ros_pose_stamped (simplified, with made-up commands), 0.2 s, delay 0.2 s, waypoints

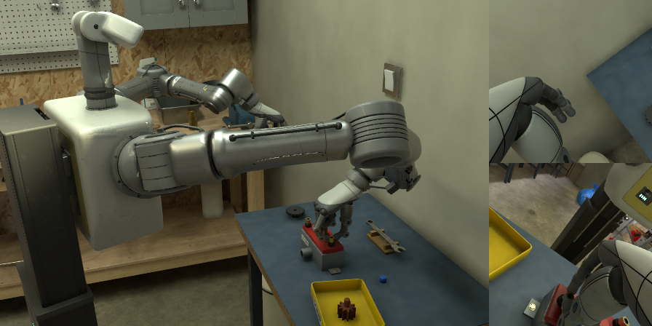R 484 -275 77, -7 2 -100, -94 33 7, 1, tips 18 38 122, 19 63 123, 7 49 68, -11 46 60. L 603 128 182, 0 0 -100, -95 31 0, 69, tips 12 -8 134, 25 -93 136, 7 -93 135, -11 -43 71. Base. Camera -232 -1016 692, 50 78 -37, 83 -55 -4
right_pose: {position: {x: 0.4842, y: -0.2752, z: 0.0772}, orientation: {x: 0.579, y: -0.815, z: -0.029, w: 0.023}}
right_gripper: {position: 0.0015}
right_thumb: {thumb_x: 0.0176, thumb_y: 0.0380, thumb_z: 0.1218}
right_index: {index_x: 0.0188, index_y: 0.0627, index_z: 0.1234}
right_middle: {middle_x: 0.0067, middle_y: 0.0487, middle_z: 0.0675}
right_ring: {ring_x: -0.0108, ring_y: 0.0462, ring_z: 0.0601}
left_pose: {position: {x: 0.6029, y: 0.1280, z: 0.1820}, orientation: {x: 0.589, y: -0.808, z: 0.000, w: 0.001}}
left_gripper: {position: 0.0686}
left_thumb: {thumb_x: 0.0116, thumb_y: -0.0083, thumb_z: 0.1342}
left_index: {index_x: 0.0254, index_y: -0.0932, index_z: 0.1356}
left_middle: {middle_x: 0.0069, middle_y: -0.0930, middle_z: 0.1355}
left_ring: {ring_x: -0.0109, ring_y: -0.0435, ring_z: 0.0710}
base: {forward: 0.0000, left: 0.0000, turn_left: 0.000}

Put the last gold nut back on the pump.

right_pose: {position: {x: 0.4842, y: -0.2752, z: 0.0832}, orientation: {x: 0.579, y: -0.814, z: -0.029, w: 0.023}}
right_gripper: {position: 0.0096}
right_thumb: {thumb_x: 0.0163, thumb_y: 0.0321, thumb_z: 0.1219}
right_index: {index_x: 0.0176, index_y: 0.0685, index_z: 0.1236}
right_middle: {middle_x: 0.0068, middle_y: 0.0479, middle_z: 0.0681}
right_ring: {ring_x: -0.0108, ring_y: 0.0463, ring_z: 0.0600}
left_pose: {position: {x: 0.6026, y: 0.1276, z: 0.1823}, orientation: {x: 0.587, y: -0.810, z: 0.000, w: 0.001}}
left_gripper: {position: 0.0689}
left_thumb: {thumb_x: 0.0113, thumb_y: -0.0085, thumb_z: 0.1342}
left_index: {index_x: 0.0264, index_y: -0.0931, index_z: 0.1354}
left_middle: {middle_x: 0.0068, middle_y: -0.0932, middle_z: 0.1355}
left_ring: {ring_x: -0.0109, ring_y: -0.0433, ring_z: 0.0706}
base: {forward: -0.0001, left: -0.0001, turn_left: 0.000}
